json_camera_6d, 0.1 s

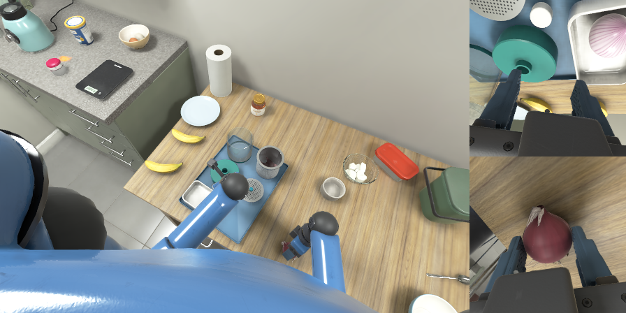R 206 332 816, -20 62 76, 74 -41 53, 56. L -40 101 849, -19 9 98, -86 47 -20, 61. Base. Camera 917, 0 -49 -87
{"right": {"position": [0.206, 0.332, 0.816], "rotation": [-0.645, -0.664, 0.380, 0.738, -0.411, 0.534], "gripper": 0.056}, "left": {"position": [-0.040, 0.101, 0.849], "rotation": [0.475, 0.880, 0.014, -0.860, 0.467, -0.204], "gripper": 0.061}, "base": [0.000, 0.000, 0.000]}

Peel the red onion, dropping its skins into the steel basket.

{"right": {"position": [0.206, 0.332, 0.816], "rotation": [-0.645, -0.664, 0.380, 0.738, -0.411, 0.535], "gripper": 0.046}, "left": {"position": [-0.026, 0.085, 0.848], "rotation": [0.516, 0.854, -0.063, -0.844, 0.494, -0.210], "gripper": 0.057}, "base": [0.000, 0.000, 0.000]}
